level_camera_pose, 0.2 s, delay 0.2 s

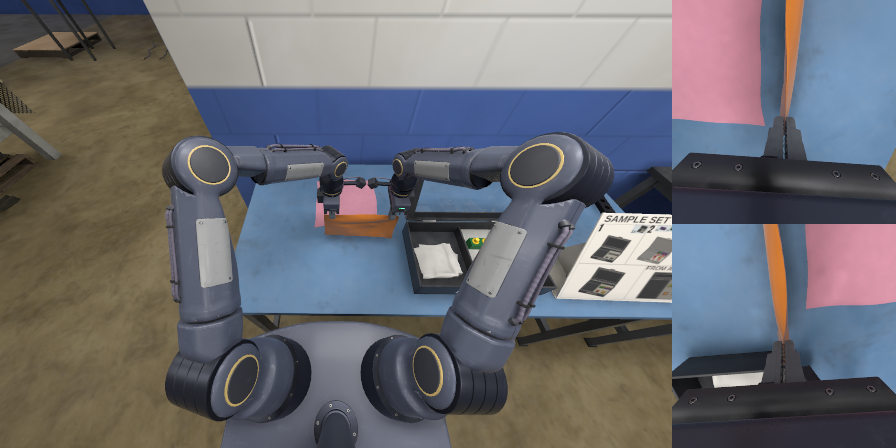R 192 610 471, 0 100 0, 1 0 100, 2. L -13 609 473, 0 100 0, -1 0 -100, 2. Base. Head 0 54. Camera 743, 0 81 58, 100 0 0
R548653368500600500501500600002 L497652368500600500499500400002 B500500500 E500500

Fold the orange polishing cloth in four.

R548654367500600500501500600000 L497653368500600500499500400000 E499500
